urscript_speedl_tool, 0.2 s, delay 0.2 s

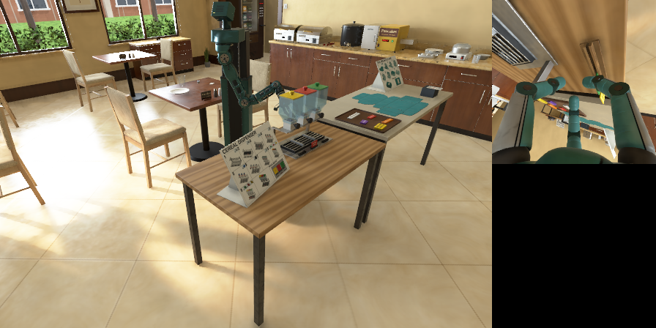R 337 772 2010, 57 82 -10, 15 2 99, 32, tips 0 -25 152, 21 12 152, -21 12 152. Base. Camera 1613, -1 51 86, 100 2 0

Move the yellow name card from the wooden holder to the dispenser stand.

speedl(in_tool([-0.006, 0.005, 0.000, -0.02, 0.01, -0.03]), a=5)
rq_move(199)
set_thumb([0.000, 0.000, 0.000])
set_index([0.000, 0.000, 0.000])
set_middle([0.000, 0.000, 0.000])
set_base([0.000, 0.000, 0.00])
